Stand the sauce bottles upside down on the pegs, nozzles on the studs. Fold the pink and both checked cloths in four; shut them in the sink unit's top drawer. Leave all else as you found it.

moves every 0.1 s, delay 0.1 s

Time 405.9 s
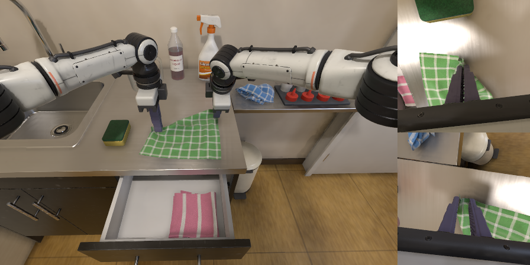C546 R516609380501591542500542409022e566531299 L465609358500600501500499600003e421539297 E500546

R500495499499500500500
R500493499498500501506
R499490499497500500500
R500489499496500500504
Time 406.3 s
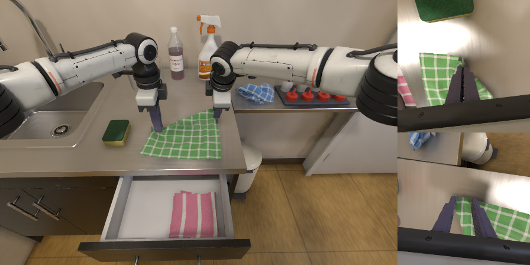C546 R516606380500592540500540408034e566530299 L465609358500600501500499600003e421539298 E500546

R499490498496500500500
R499491496496500500503
R498494493495500500500
R497497490494500500500
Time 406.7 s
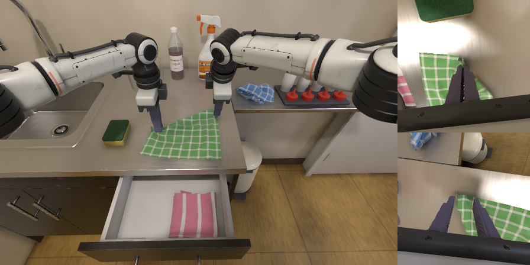C546 R515602379500594534500534406041e564529299 L465609358500600501500499600003e421539297 E500546

R497500487493500500500
R497502485493500500504
R497503484492500500500
R496503483492499500500
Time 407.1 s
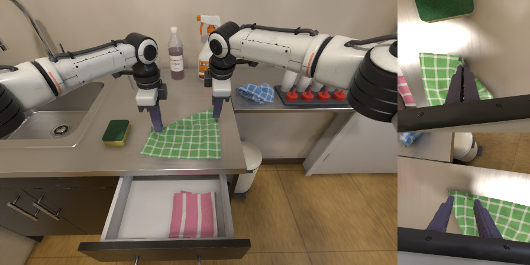C546 R514602373500597524500524403045e562529299 L465609358500600501500499600003e421539297 E500546

R496502484492499500500
R496502484492500500500
R497504486493501500500
R498505488494500500503e495500500
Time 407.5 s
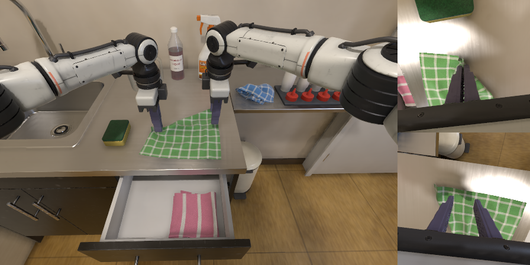C546 R512603366500599512500512401045e560531299 L465609358500600501500499600003e421539297 E500546

R498507491495500500500
R499509494495500500500
R500511497496500500500
R499511499497500500500
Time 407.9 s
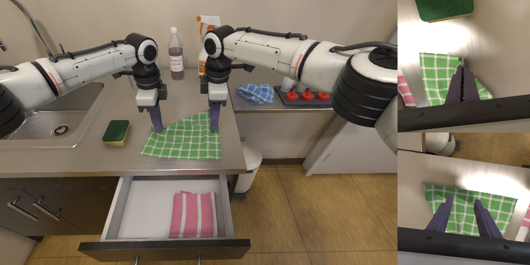C546 R512607362500600504500504400048e557533300 L465610358500600501500499600003e421539298 E500546

R499510499498500500500
R500509499498500500500
R500506499
R500504500499500500500
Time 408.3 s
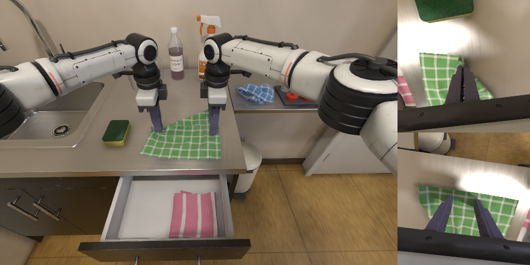C546 R512611362499600501500501400048e554536299 L465610358500600501500499600003e421539297 E500546

hold
hold
hold
R500501500
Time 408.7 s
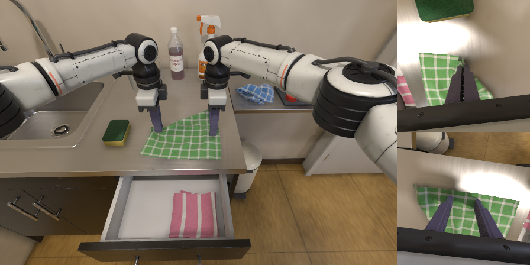C546 R512612362499600500500500400048e553536299 L465610358500600501500499600003e421539297 E500546

R500502500
R500503500
R500504500
R500504500500500500497
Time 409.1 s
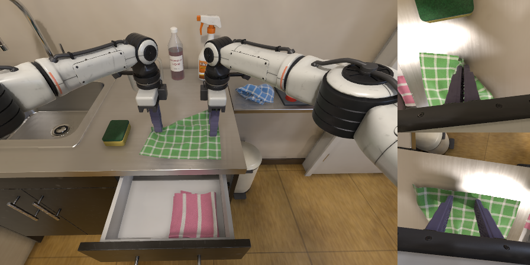C546 R512613362499600500500500400048e553537299 L465610358500600501500499600003e421539297 E500546

R500504500
R500504500500500500494
R500505500
hold
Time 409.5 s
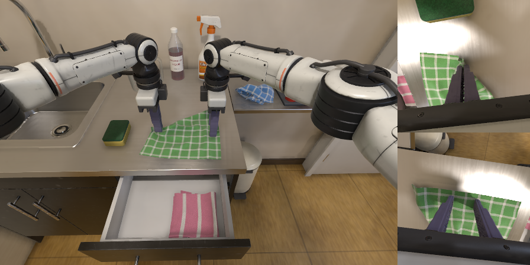C546 R512613362500600500500500400042e553537299 L465610358500600501500499600003e421539298 E500546

hold
R500504500500500500494
hold
R500505500
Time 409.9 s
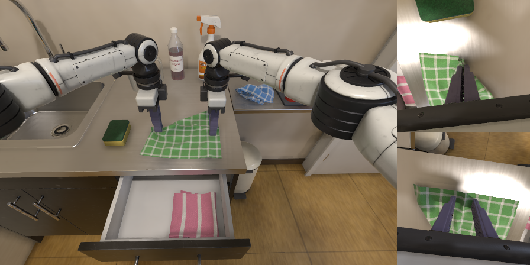C546 R512613362500600500500500400036e553537299 L465610358500600501500499600003e421539298 E500546

hold
R500504500500500500494
hold
R500505500
hold
R500505500500500500494
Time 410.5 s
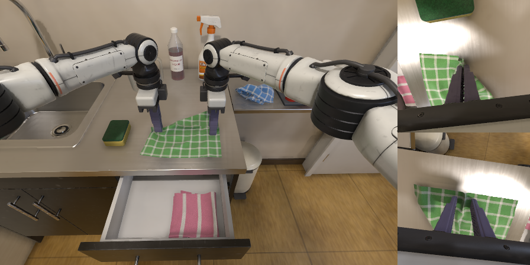C546 R512613362500600500500500400025e553537300 L465610358500600501500499600003e421539298 E500546

hold
hold
R500504500
R500504500500500500494
R500505500
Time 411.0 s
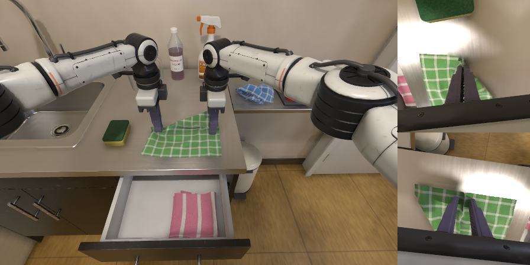C546 R512613362500600501500501400019e553537299 L465610358500600501500499600003e421539298 E500546

hold
hold
R500504500499500501494
R501505500
R501505500500500500500
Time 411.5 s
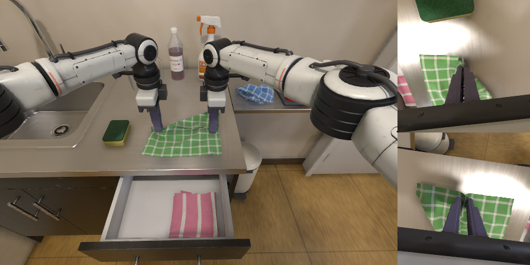C546 R512613362500600500500500400014e552537299 L465610358500600501500499600003e421539298 E500546

hold
R500505500500500500495
hold
R500504500500500500497
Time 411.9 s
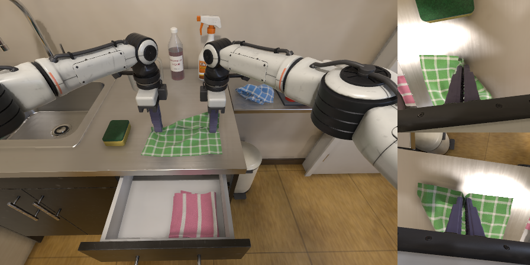C546 R512613362500600501500501400008e553537300 L465610358500600501500499600003e421539298 E500546

hold
R500504500499500500497
hold
hold
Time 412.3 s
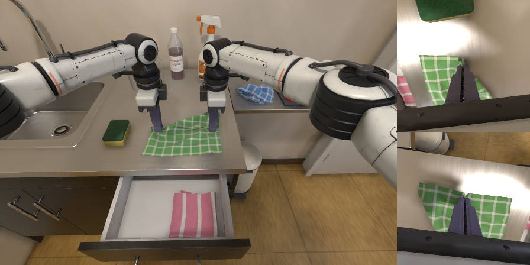C546 R512613362500600500500500400002e552537299 L465610358500600501500499600003e421539298 E500546

R500505500500500501504
hold
hold
hold
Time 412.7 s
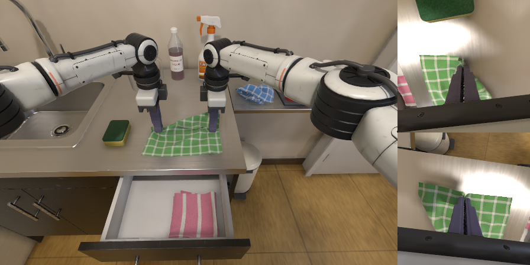C546 R512613362500600500500500400002e552537299 L465609358500600501500499600003e421539298 E500546

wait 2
R500504499500500500500 L500500501
R500502499 L500499501
R501499499501500500500 L500497501
R501496499 L500495501501500500500
R501491500502500500500 L499493501502500500500
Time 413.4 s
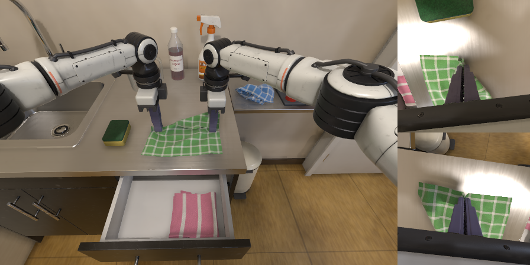C546 R512613361500600502500502400002e555536299 L465609358500600501500499600003e421538297 E500546

R500488499503500500500 L499492501502500500500
R500487499503500500500 L499491501
R500486500502499500500 L499490501502500500500
R501485500502500500500 L499488501
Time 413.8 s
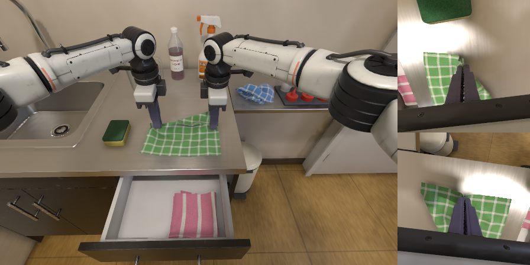C546 R512607361500600506500506400002e559532300 L465604359500600504500496600003e418536297 E500546

R500484499502500500500 L499485501502500500500
R501482500502500500500 L499483502502500500500e496489498
R501481500502500500500 L499483502502500500500e496489498
R500480499502500500500 L499482501502500500500e496490498
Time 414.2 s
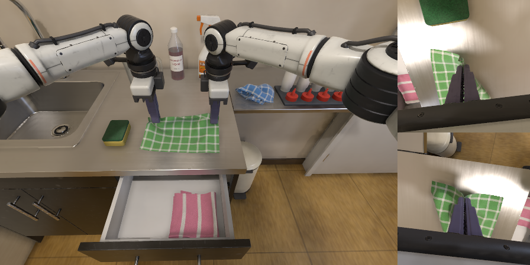C546 R512600361500600509500509400002e562528299 L464598360500600507500493600003e417532296 E500546

R500481499502500500500 L499481501502500500500
R501481500502500500500 L499481501502500500500
R501481500502500500500 L499481501503500500500
R501480500502500500500e504486497 L499482501
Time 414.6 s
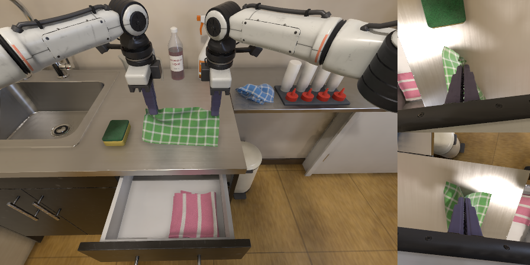C546 R512591361500599512500512401002e565523298 L464590360500599511500489599003e415528296 E500546

R501480499 L499481502502500500500
R501481499502500500500 L499482502502500501500
R501482500 L499483501503500501500
R501484500502500500500 L500485500
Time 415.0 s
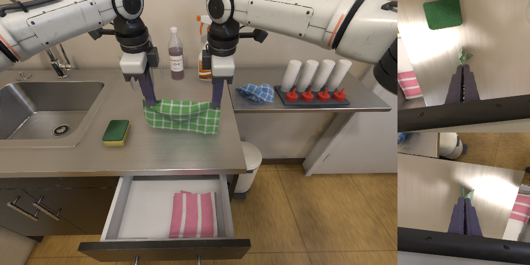C546 R513582361500599515500515401002e566518297 L463580361499599515500485599003e414525295 E500546

R500487500 L499488501501500500500
R500491500 L499491501501500500500
R500495500 L500495500
R500498500501500500500 L500498500
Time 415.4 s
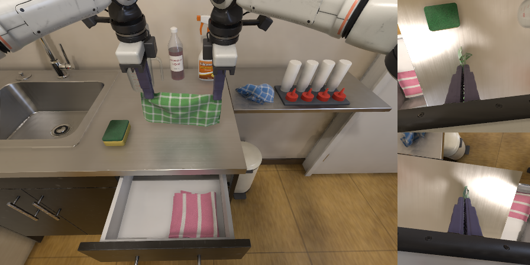C546 R513578361500599516500516401002e566516297 L463576361499599517500483599003e414523295 E500546

hold
hold
hold
hold
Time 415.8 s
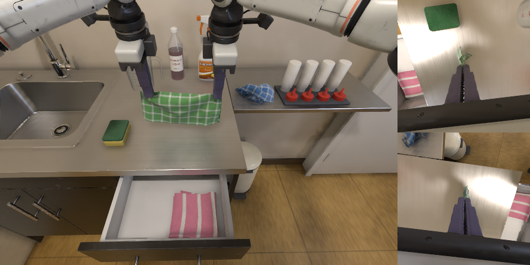C546 R513577361500598517500517402002e567516297 L463576361499599516500484599003e414523295 E500546

hold
R499501500
hold
hold
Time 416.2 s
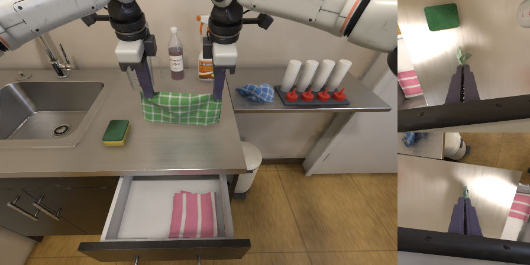C546 R513577361500598517500517402002e567516297 L463576361499599516500484599003e414523295 E500546

hold
hold
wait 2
R500501500 L500501500
R501502500 L500502501
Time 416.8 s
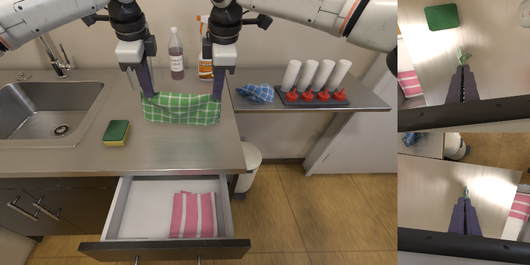C546 R513577361500598517500517402002e567516297 L463576361499599516500484599003e414523295 E500546

R501504501 L499505501
R500506502 L499507501
R500508502 L499509502501500499500
R500508502 L499510502
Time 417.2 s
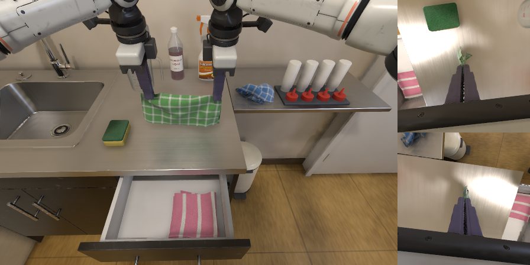C546 R513580361500599517500517401002e567518297 L463579361500599517500483599003e414524295 E500546

R500509502 L499510502
R500509502 L500511501e498501499
R501509500 L500511500
R501509498 L500509499
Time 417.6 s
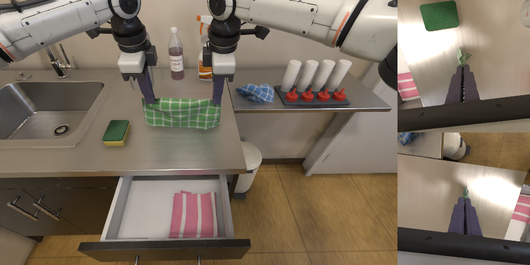C546 R513584362500599517500517401002e567520298 L463584362500598517500483598003e413526295 E500546

R500508496 L499509495
R500507493 L500508493
R500507491e508498498 L500507492
R500507490 L500507490
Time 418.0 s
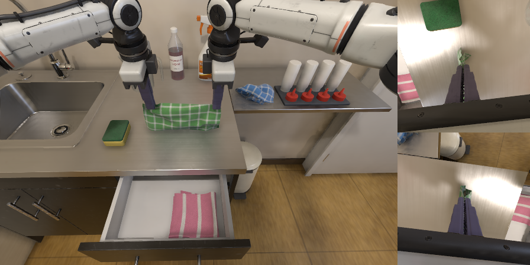C546 R513587360500598518500518402002e570520297 L463587360500598518500482598003e410528294 E500546

R500507490 L500507489
R500507490 L500507489
R501507490 L500507490
R500507489 L500507490
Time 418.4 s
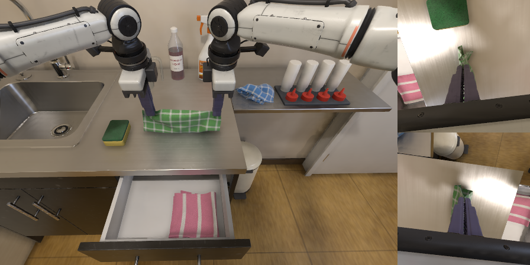C546 R513590355500598518500518402002e573520297 L463590355500598517500483598003e407529293 E500546

R500508489 L500507490
R500508490 L500508490
R500508490 L500508490
R500508490 L500508490
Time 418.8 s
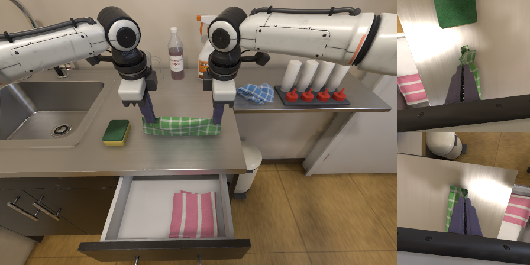C546 R513594351500598518500518402002e575521297 L463594351500598517500483598003e404531291 E500546

R500508490 L500508490
R500508490 L500509490
R500509490 L500509490
R500509490 L500508490
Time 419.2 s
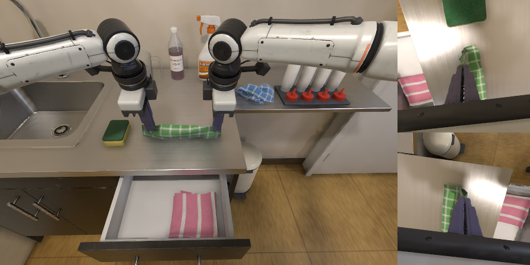C546 R513597346500598518500518402002e578523296 L463597346500598517500483598003e402533290 E500546

R500508491 L500508490
R500507491e503499499 L500508490
R500508491499500500500e502498499 L500508491
R501508491e502502500 L500508492499500500500
